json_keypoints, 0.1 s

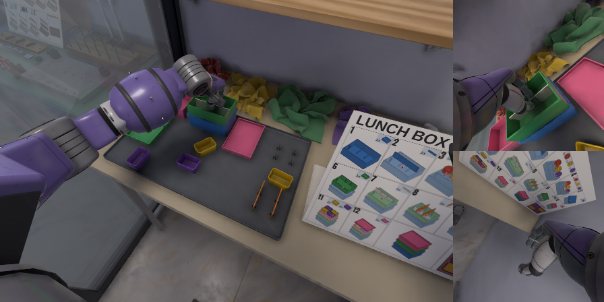R 261 -273 281, -79 -26 -55, 60 -48 -64, 46, tips 15 16 124, 21 78 125, 4 78 125, -12 79 122. L 602 285 89, 8 19 -98, -100 6 -7, 0, tips 14 -40 125, 23 -55 125, 6 -54 126, -11 -43 55. Base. Head 24 54. Camera 135 30 566, 54 24 -81, 41 -91 0
{"right": {"points": [355.7, -241.9, 347.8, 240.7, -256.7, 302.5, 280.6, -288.4, 260.1], "thumb": [15.1, 16.4, 123.8], "index": [21.0, 77.6, 125.4], "middle": [4.1, 77.7, 125.0], "ring": [-12.4, 78.6, 121.8]}, "left": {"points": [592.9, 263.0, 206.5, 592.2, 285.9, 88.3, 612.1, 284.6, 89.6], "thumb": [14.5, -40.3, 124.6], "index": [23.2, -54.6, 125.2], "middle": [5.8, -54.0, 125.6], "ring": [-10.8, -42.8, 55.4]}, "base": [0.0, 0.0, 0.000], "head": [0.419, 0.943]}

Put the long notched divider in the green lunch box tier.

{"right": {"points": [355.8, -242.1, 347.7, 240.8, -256.9, 302.4, 280.6, -288.5, 260.1], "thumb": [15.0, 16.7, 124.3], "index": [20.9, 77.8, 125.4], "middle": [4.0, 77.6, 125.1], "ring": [-12.5, 78.7, 121.7]}, "left": {"points": [592.9, 263.3, 205.6, 591.4, 286.3, 87.4, 612.5, 284.9, 88.7], "thumb": [14.5, -39.3, 124.6], "index": [23.2, -56.6, 125.2], "middle": [5.8, -56.0, 125.6], "ring": [-10.3, -42.4, 55.7]}, "base": [-0.1, 0.3, 0.000], "head": [0.419, 0.942]}
